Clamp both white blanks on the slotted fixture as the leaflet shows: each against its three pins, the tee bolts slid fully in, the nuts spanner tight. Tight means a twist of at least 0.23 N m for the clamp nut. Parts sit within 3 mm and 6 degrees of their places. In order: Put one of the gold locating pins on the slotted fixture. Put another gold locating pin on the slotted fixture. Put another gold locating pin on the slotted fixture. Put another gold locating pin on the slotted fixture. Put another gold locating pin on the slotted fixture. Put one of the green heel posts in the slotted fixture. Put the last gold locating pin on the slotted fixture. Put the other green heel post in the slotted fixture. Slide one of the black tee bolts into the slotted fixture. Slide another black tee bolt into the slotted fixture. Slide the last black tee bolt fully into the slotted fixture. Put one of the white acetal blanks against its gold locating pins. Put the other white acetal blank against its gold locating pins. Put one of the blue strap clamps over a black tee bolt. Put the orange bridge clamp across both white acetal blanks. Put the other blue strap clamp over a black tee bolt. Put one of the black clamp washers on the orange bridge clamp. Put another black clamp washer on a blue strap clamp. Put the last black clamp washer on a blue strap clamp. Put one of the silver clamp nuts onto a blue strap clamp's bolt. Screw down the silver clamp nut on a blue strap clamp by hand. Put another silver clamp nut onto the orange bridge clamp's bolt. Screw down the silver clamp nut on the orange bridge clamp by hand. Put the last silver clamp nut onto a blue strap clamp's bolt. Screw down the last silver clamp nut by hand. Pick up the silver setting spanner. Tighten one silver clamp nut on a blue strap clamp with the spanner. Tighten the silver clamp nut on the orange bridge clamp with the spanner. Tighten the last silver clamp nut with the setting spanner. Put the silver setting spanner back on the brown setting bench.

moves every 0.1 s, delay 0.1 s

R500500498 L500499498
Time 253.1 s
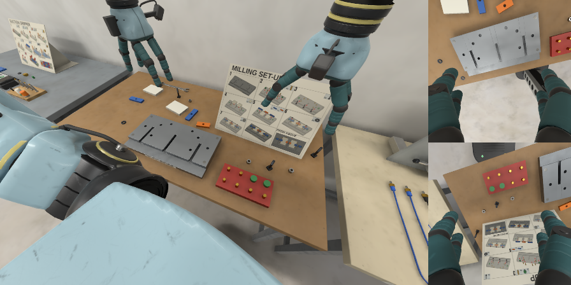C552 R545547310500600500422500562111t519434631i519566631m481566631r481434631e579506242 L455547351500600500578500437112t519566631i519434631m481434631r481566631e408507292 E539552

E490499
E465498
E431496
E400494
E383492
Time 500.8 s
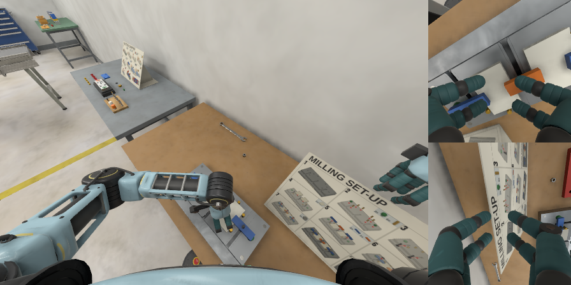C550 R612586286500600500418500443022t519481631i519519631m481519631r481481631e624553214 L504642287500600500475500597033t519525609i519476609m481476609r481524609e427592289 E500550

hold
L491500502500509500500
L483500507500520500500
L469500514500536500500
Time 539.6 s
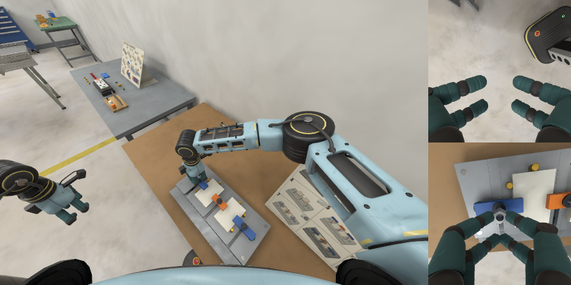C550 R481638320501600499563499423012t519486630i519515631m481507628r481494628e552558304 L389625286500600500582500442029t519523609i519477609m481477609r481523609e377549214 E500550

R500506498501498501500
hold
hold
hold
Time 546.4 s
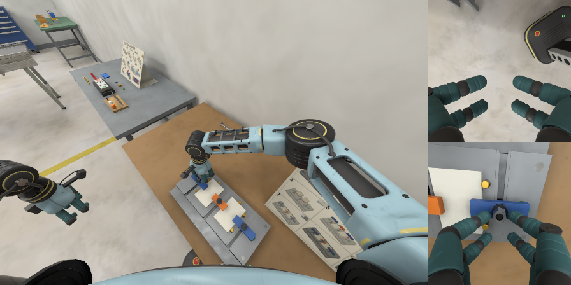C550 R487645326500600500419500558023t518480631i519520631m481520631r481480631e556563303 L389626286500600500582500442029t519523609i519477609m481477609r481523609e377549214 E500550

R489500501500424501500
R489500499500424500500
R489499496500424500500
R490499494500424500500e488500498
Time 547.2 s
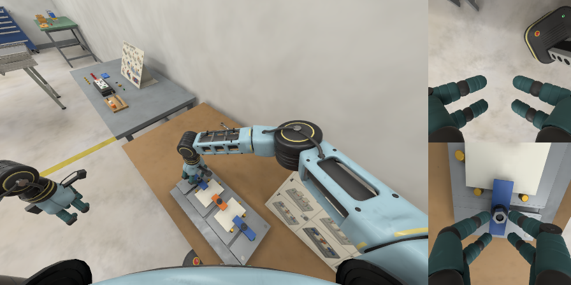C550 R480645325500600499447499415023t518480631i519520631m481520631r481480631e549563302 L389626286500600500582500442029t519523609i519477609m481477609r481523609e377549214 E500550

R499499487501424500500
R502499487501424500500
R504499487500425500500
R507499488500424500500e507497501
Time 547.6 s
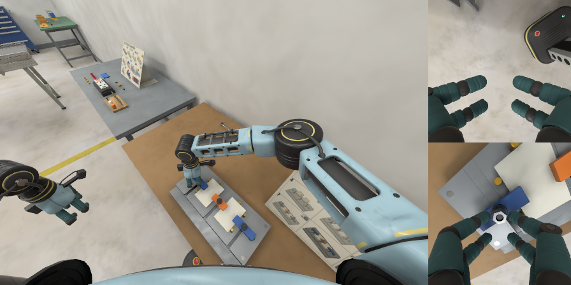C550 R480645322500600500515500401023t518480631i519520631m481520631r481480631e549562303 L389625286500600500582500442029t519523609i519477609m481477609r481523609e377549214 E500550

R508499490500428500500e505494502
R507499493500447500500
R505500496500469500500
hold
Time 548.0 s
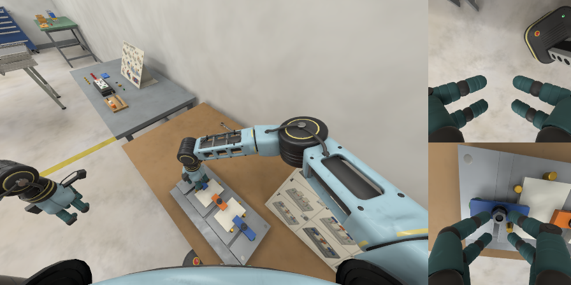C550 R482645318500600500582500443023t518480631i519520631m481520631r481480631e551561303 L389626286500600500582500442029t519523609i519477609m481477609r481523609e377549214 E500550

hold
hold
hold
Rt500504500i500495500m500495500r500504500
hold
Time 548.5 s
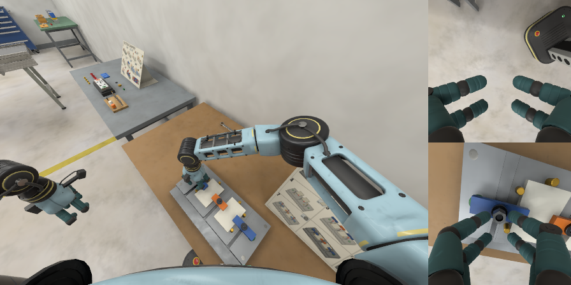C550 R482645318500600500586500449023t518480631i519520631m481520631r481480631e552561303 L389625286500600500582500442029t519523609i519477609m481477609r481523609e377549214 E500550

Rm500495500r500504500
Rt500504500i500496500m500496500r500504500
Rr500504500
Rt500505498i500491497m500492497r500508497
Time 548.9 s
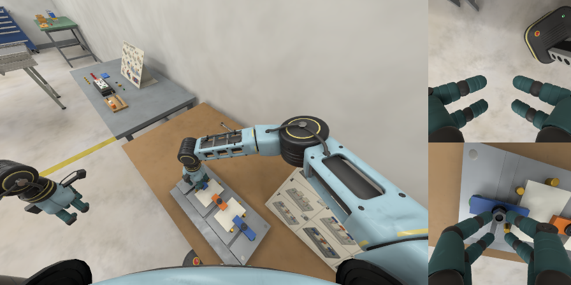C550 R482645318500600500586500448015t518484631i519515631m481514631r481485631e552561303 L389625286500600500582500442029t519523609i519477609m481477609r481523609e377549214 E500550

Rt500510495i500482491m500483492r500516492
Rt500514493i500475487m500478488r500521489
R500499499500504500500m500484491r500516492
R498499501500523500500t500515494i500476488m500484492r500515492
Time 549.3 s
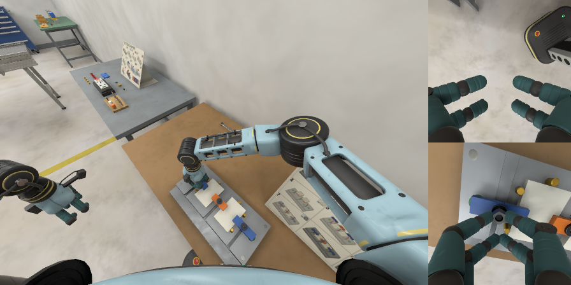C550 R482645318500600500586500448011t518486630i519513630m481505627r481494627e552561303 L389625286500600500582500442029t519523609i519477609m481477609r481523609e377549214 E500550

R495499504500545500500r500515492
R494499507500563500500e491504498
R495499509500571500500e491503498
R497499510500574500500e494503498
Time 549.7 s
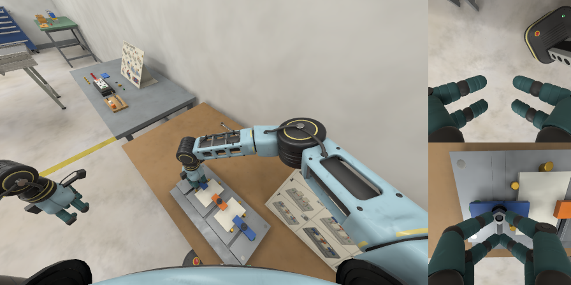C550 R481645319500600500569500428011t518486630i519513630m481505628r481494627e550562303 L389625286500600500582500442029t519523609i519477609m481477609r481523609e377549214 E500550

R499499511501576500500e496503498
R502499511501576500500e497503499
R504499511501576500500e500503499
R507499510500576500500e502501500
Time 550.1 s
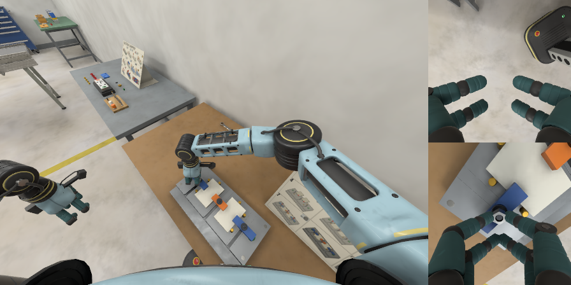C550 R480645323500600500486500401011t518486630i519513630m481505628r481494628e549563302 L389626286500600500582500442029t519523609i519477609m481477609r481523609e377549214 E500550

R509499509500576500500e503501501
R511499507500576500500e506501501
R512499505500576500500e506500502
R513499502500577500500
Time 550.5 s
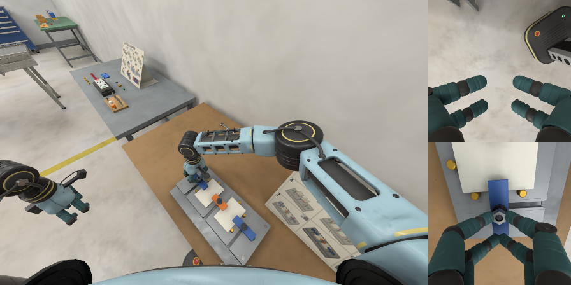C550 R481645326500600500425500434011t518486630i519513630m481505628r481494628e550564302 L389626286500600500582500442029t519523609i519477609m481477609r481523609e377549214 E500550

R513499500500577500500
R513499497500576500500
R513499495500576500500e512501501
R511499493500576500500e510499501
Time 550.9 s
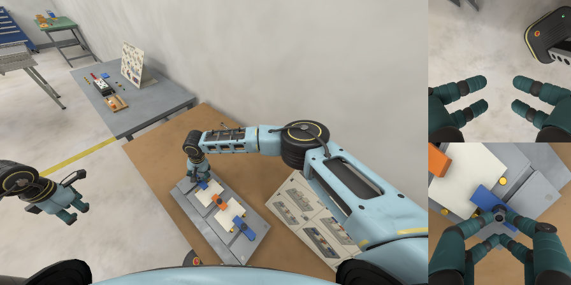C550 R485645327500600500402500520011t518486630i519513630m481505628r481494628e554564303 L389626286500600500582500442029t519523609i519477609m481477609r481523609e377549214 E500550

R510499491499576500500e509499501
R508499489499576500500e509501500
R506499488499576500500e507501500
R504499487500577500500e505502500
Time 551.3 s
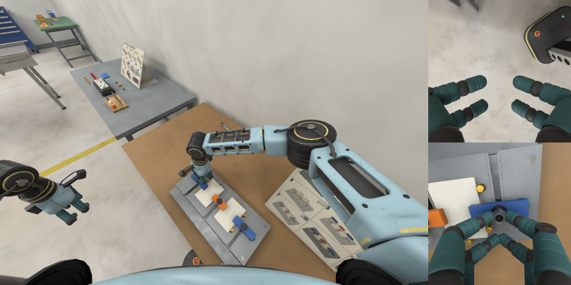C550 R488645325500600500448500585011t518486630i519513630m481505628r481494628e557564303 L389626286500600500582500442029t519523609i519477609m481477609r481523609e377549213 E500550

R502499487500577500500e503503500
R499499487500577500500e502505499
R497499488500576500500e499505499
R494499489500576500500e495505499
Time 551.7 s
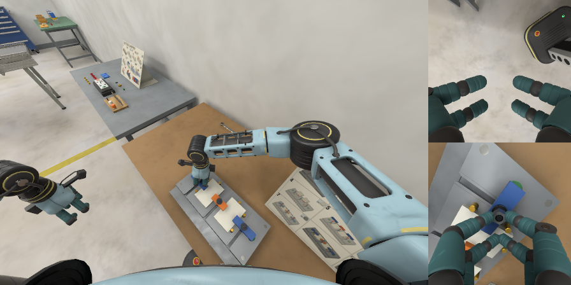C550 R489645321500600500527500596011t518486630i519513630m481505628r481494628e559564303 L389626286500600500582500442029t519523609i519477609m481477609r481523609e377549214 E500550

R493499490500572500500
R495499493500554500500
hold
hold
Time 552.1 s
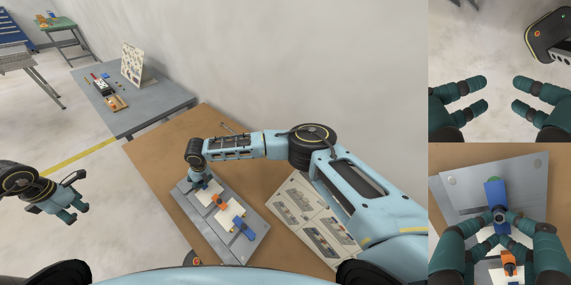C550 R487645318500600500586500551010t518486630i519513630m481505628r481494628e558566303 L389626286500600500582500442029t519523609i519477609m481477609r481523609e377549214 E500550

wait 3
Rt500511495i500481491m500488493r500512494
Rt500504499i500493498m500496498r500504498
Rt500499500i500501500m500501500r500499500
Rt500497500i500503500m500503500r500497500
Rt500496500i500504500m500504500r500496500
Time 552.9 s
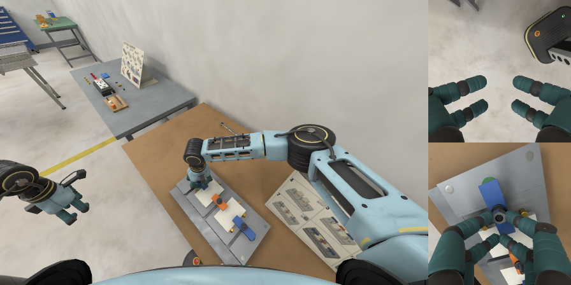C550 R486645318500600500591500541012t518485630i519514631m481505628r481493628e558566303 L389626286500600500582500442029t519523609i519477609m481477609r481523609e377549214 E500550

hold
Rm500504500r500496500
Ri500502500m500508502r500494502
R501499499500497500500m500509502r500493502
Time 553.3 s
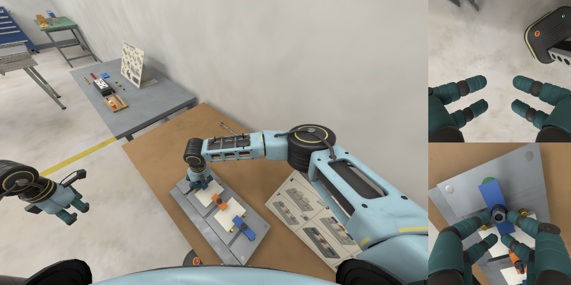C550 R486645318500600500591500541020t518481630i519518631m481510628r481489628e558566303 L389626286500600500582500442029t519523609i519477609m481477609r481523609e377549214 E500550

R504499501500478500500r500494502
R506499503500456500500i500501500m500505501r500495501
R508500506500438500500t500499501m500503501r500497501e503494501
R508500508500429500500r500498501e503493501
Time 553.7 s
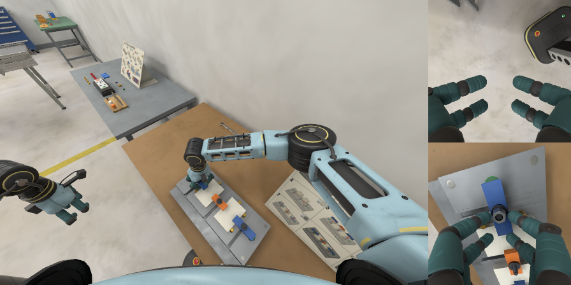C550 R487645318500600500583500556022t518481630i519519631m481518630r481482630e558566303 L389626286500600500582500442029t519523609i519477609m481477609r481523609e377549214 E500550

R507500509500426501500e499493502
R505500510500425501500
R502499511500424500500
R500499511500424500500
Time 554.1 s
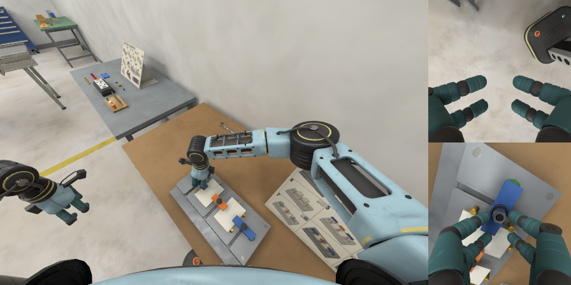C550 R489645321500600500520500598023t518480631i519520631m481520631r481480631e559564303 L389626286500600500582500442029t519523609i519477609m481477609r481523609e377549214 E500550

R497499510500424500500e490498500
R495499509500424500500e488497500
R493499508500424501500e487497500
R491499506500424501500
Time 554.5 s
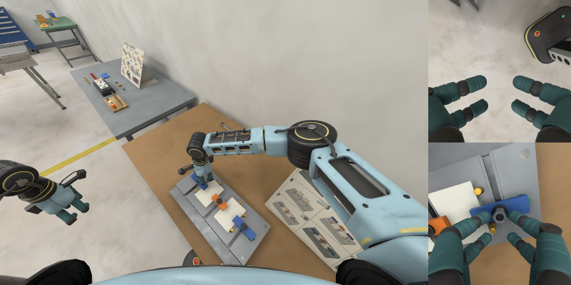C550 R488645324500600500451500587023t518480631i519520631m481520631r481480631e557564303 L389626286500600500582500442029t519523609i519477609m481477609r481523609e377549214 E500550

R490500504500424501500
R489500501500425500500
R489500499501425500500e486500498
R489499496501424500500e488499498
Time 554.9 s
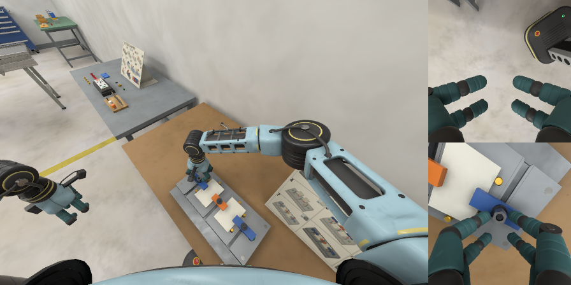C550 R485645327500600499401500515023t518480631i519520631m481520631r481480631e553564303 L389626286500600500582500442029t519523609i519477609m481477609r481523609e377549214 E500550

R490499495501424501500e489498499
R491499492500424500500e491499498
R493499491500425500500e492499499
R495499489500425500500e495499499
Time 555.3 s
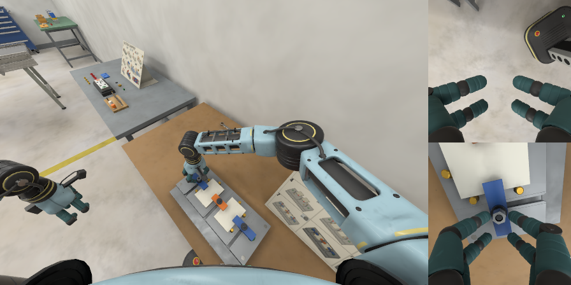C550 R481645326500600500421500438023t518480631i519520631m481520631r481480631e550563302 L389626286500600500582500442029t519523609i519477609m481477609r481523609e377549214 E500550

R497500488500424500500e496497500
R499499487500424500500
R501499487500424500500
R504499488500425500500
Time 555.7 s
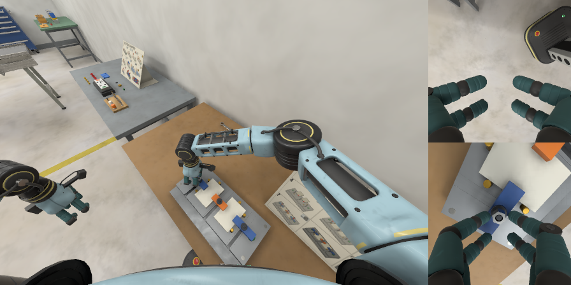C550 R480645322500600500491500400023t518480631i519520631m481520631r481480631e549563302 L389626286500600500582500442029t519523609i519477609m481477609r481523609e377549214 E500550

R506499489500425501500e505497502
R508500489500428501500e506495502
R507500492500447500500e505496501
R505500495500469500500e501498501
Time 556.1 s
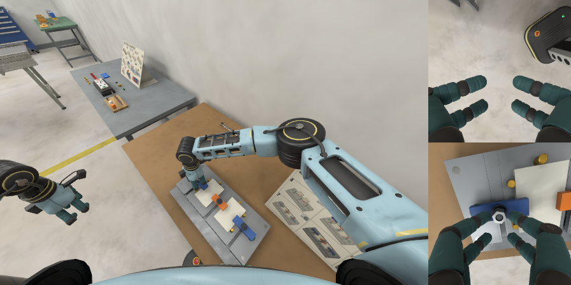C550 R481645319500600500566500425023t518480631i519520631m481520631r481480631e551562303 L389626286500600500582500442029t519523609i519477609m481477609r481523609e377549214 E500550

hold
R501499499
hold
hold
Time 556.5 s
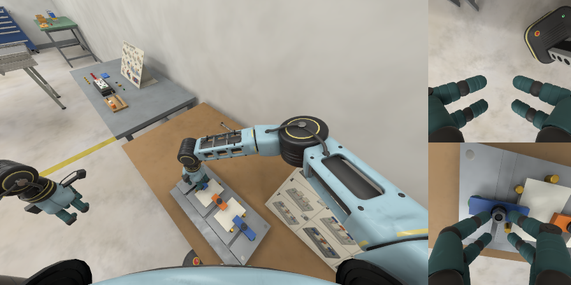C550 R482645318500600500583500445023t518480631i519520631m481520631r481480631e551561303 L389625286500600500582500442029t519523609i519477609m481477609r481523609e377549214 E500550

Rt501505500i500495500m500496500r500505500
hold
Rt500506500i500495500m500496500
Rt500504500i500496500m500496500r500504500
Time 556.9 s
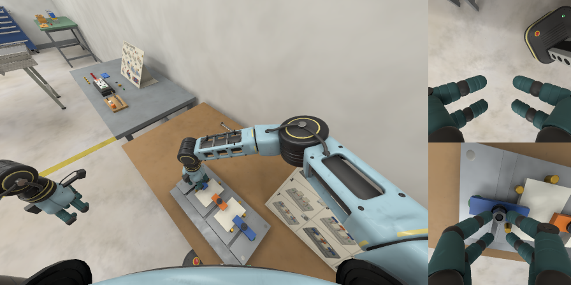C550 R482645318500600500583500445015t519484631i519516631m481517631r481484631e551561303 L389625286500600500582500442029t519523609i519477609m481477609r481523609e377549214 E500550

Rt500504498i500495498m500495498r500505498
Rt500509495i500485493m500487494r500514494
R501500499500503500500t500514493i500477489m500480490r500520490
R498499501500522500500t500514493i500477489r500517491
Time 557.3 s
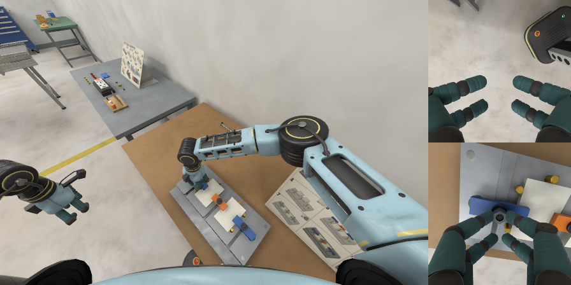C550 R482645318500600500583500445011t519486630i519514630m481508628r481493628e551561303 L389625286500600500582500442029t519523609i519477609m481477609r481523609e377549214 E500550

R496499504500545500500t500515493i500477488m500487493
R495499507500563500500i500477488m500487493r500513493
R495499509500572500500e491503498
R498499510500575500500
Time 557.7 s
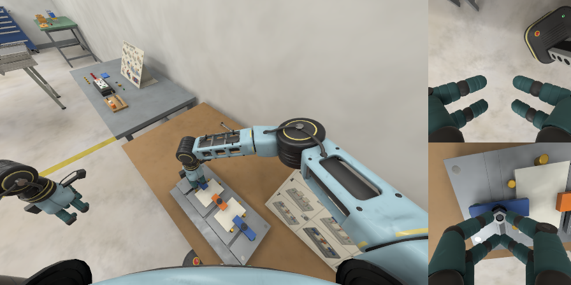C550 R480645320500600500551500414011t519487630i519514630m481506627r481495627e550562303 L389625286500600500582500442029t519523609i519477609m481477609r481523609e377549213 E500550

R500499511500576500500
R502499511501576500500
R504499510501576500500e500503499
R507499509500576499500e500500500
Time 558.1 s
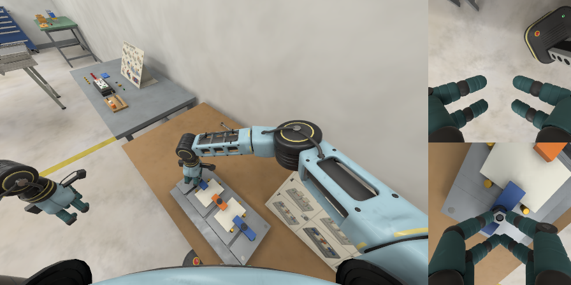C550 R480645323500600499482499402011t519487630i519514630m481506627r481495627e549563302 L389625286500600500582500442029t519523609i519477609m481477609r481523609e377549213 E500550

R509499508500576500500e502499501
R511499506500576500500e506500501
R512499505500576500500e509501501
R513499502500576500500e511501501
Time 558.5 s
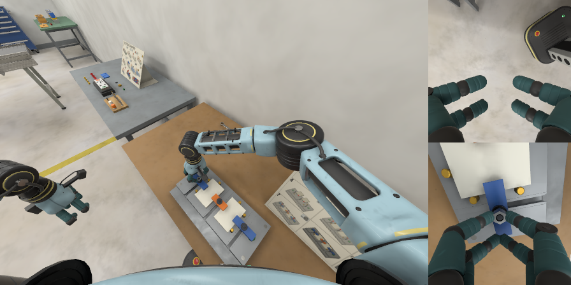C550 R482645326500600500416500445011t519487630i519514630m481506627r481495627e550563302 L389626286500600500582500442029t519523609i519477609m481477609r481523609e377549213 E500550

R513499499500576500500e509500502
R513499497500577500500e510499502
R513499495500577500500e512500501
R511499492499576500500e511500501
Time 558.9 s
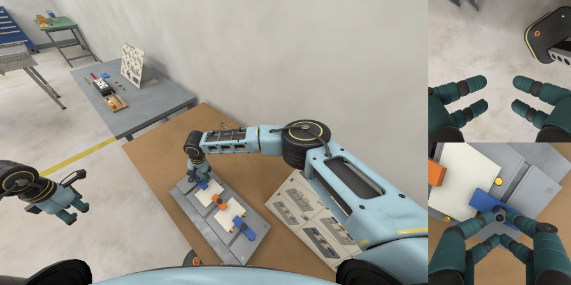C550 R486645326500600500406500534010t519487630i519514630m481506627r481495627e554563303 L389626286500600500582500442029t519523609i519477609m481477609r481523609e377549213 E500550

R510499490499576500500
R508499489499576500500
R506499488500576500500
R503499487500576500500e504502500
